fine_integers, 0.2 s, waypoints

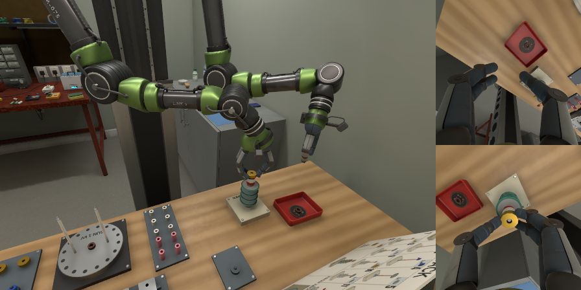R 394 245 156, 0 0 -100, -41 -91 0, 19, tips 0 -19 145, 12 18 146, -12 17 146. L 412 433 192, 0 0 -100, 58 -82 0, 37, tips 0 28 146, 12 -26 147, -12 -26 147. Base. Camera 821 -75 561, -78 37 -51, 41 91 3
39363,24507,15648,30691,-6651,26,1927,0,-1863,14455,1152,1850,14613,-1152,1698,14611,41242,43288,19187,29914,9502,24,3673,0,2762,14565,1151,-2605,14671,-1152,-2637,14659,0,0,0

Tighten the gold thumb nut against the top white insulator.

39349,24438,15975,30712,-6669,30,2246,0,-2077,14458,1151,2107,14622,-1151,1954,14616,41225,43248,19200,29908,9500,34,3696,0,2721,14558,1152,-2567,14664,-1152,-2647,14653,-18,-15,1
